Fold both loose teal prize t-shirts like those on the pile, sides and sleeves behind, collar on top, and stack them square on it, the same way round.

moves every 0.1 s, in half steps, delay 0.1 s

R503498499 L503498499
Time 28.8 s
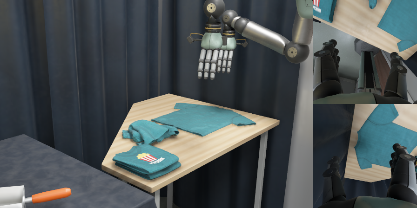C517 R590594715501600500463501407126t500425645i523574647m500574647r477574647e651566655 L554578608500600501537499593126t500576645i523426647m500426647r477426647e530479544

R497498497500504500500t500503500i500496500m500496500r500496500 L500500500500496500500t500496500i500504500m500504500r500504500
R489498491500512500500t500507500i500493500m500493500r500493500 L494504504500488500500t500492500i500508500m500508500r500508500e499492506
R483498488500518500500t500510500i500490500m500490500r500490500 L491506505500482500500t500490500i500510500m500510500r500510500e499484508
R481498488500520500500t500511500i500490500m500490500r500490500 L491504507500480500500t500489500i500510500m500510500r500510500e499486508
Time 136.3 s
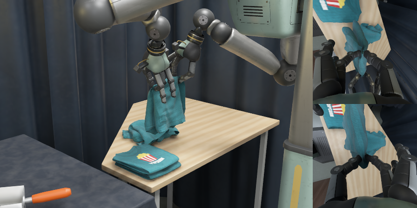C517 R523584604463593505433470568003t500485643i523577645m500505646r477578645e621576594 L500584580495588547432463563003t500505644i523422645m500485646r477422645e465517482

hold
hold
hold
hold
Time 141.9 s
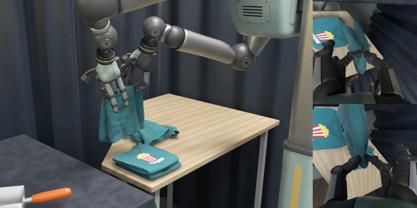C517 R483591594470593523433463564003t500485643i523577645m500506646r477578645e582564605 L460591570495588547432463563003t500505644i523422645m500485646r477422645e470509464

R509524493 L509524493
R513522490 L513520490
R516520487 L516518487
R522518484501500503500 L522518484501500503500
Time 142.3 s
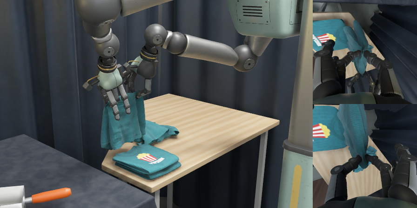C517 R484596592470593523433463564003t500485643i523577645m500506646r477578645e585565605 L462596569495588547432462563003t500505644i523422645m500485646r477422645e470510463

R527518479 L527518479
R530518476501500503500 L528518475501502503500
R530520476501500503500 L530520476503502503500
R531524474501500503500 L531524474503500503500
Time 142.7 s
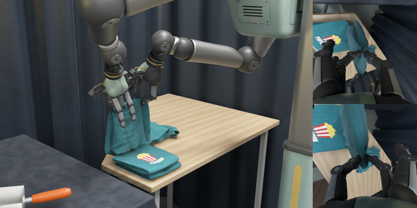C517 R490602587468592524433461563003t500485643i523577645m500506646r477578645e590567608 L468602563494587548433460563003t500505644i523422645m500485646r477422645e473510458

R531524474502500505500 L531524474503500503500
R531526474502500505500 L532524472505500504500
R532526472502500505500 L533526473505500504500
R534528471502500505500 L534530471505500504500
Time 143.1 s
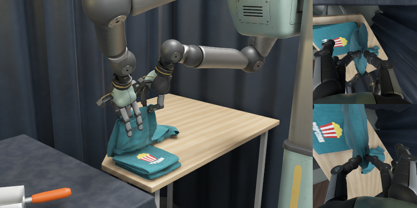C517 R497608580465590526435457563003t500486643i523577645m500506647r477578645e593567613 L474608557491586550434457562003t500505644i523422645m500485646r477422645e477510452

R533530475502500505500 L532530472507500505500
R532532472501498507500 L533530473505500504500
R532532472501498507500 L532532472504500506500
R531530474501500507500 L531532474504500506500
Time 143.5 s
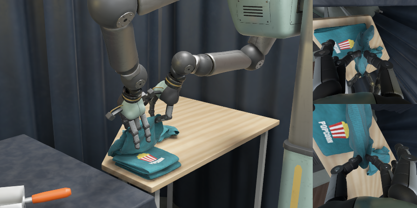C517 R503615574461588527437453562003t500486643i523577645m500506647r477578645e594565618 L481615551488584553436452560002t500505644i523422645m500485646r477422645e480511449

R531532474502500505500 L530532476505500504500
R527532477502500505500 L530530476505500504500
R527532477502500505500 L527530477504500506500
R527530479502498505500 L525530478504500506500
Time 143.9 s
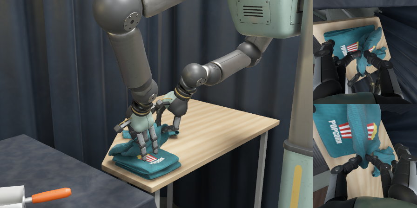C517 R509622569457586529439449561002t500486643i523577645m500506647r477578645e591563621 L487622545485582556438448559002t500505644i523422645m500485646r477422645e482514447

R526528481502498505500 L524528480505500504500e504514502
R523526482500500504500 L523526482505500504500
R521526483500500504500 L521526483505500504500
R521524483501498507500 L522526484505500504500
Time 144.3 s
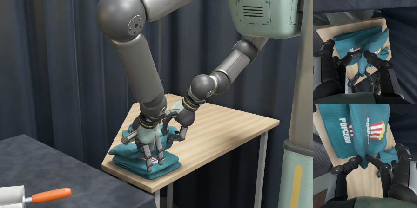C517 R513629565454583530441446560002t500486642i523577645m500506647r477578645e587562621 L491629541483579559439445557002t500505644i523422645m500485646r477422645e484517447

R520522485 L520524485504500506500
R518522488500500504500 L519522486
R516522487500500504500 L515520487503500503500
R515520487502500505500 L516520489503500503500
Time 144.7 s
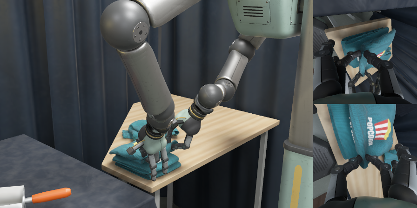C517 R517634562450581530443443559002t500486642i523577645m500506647r477578645e584560620 L494634538480577561441441556002t500505644i523422645m500485646r477422645e486522447

R514518489 L516518489503500503500
R509510493501500503500 L509510493
hold
hold
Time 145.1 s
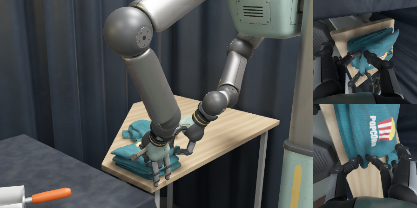C517 R518637560448580531444441559002t500486642i523577645m500506647r477578645e582560618 L496636537479576562442440555002t500505644i523422645m500485646r477422645e487524448

hold
L503498499
R505500498 L506500496
R511504494499500502500 L509506493
R513508490 L513508490501500503500
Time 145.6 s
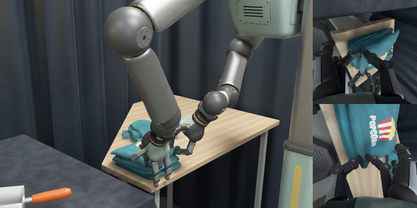C517 R519637560448580531444441559002t500486642i523577645m500506647r477578645e582560618 L496637536479576562442440555002t500505644i523422645m500485646r477422645e487525448

R514510489501498503500 L516508489
R513508490 L513508490502500501500t500485492m500523489
L507506494t500482490m500527486
Lt500479488m500530483
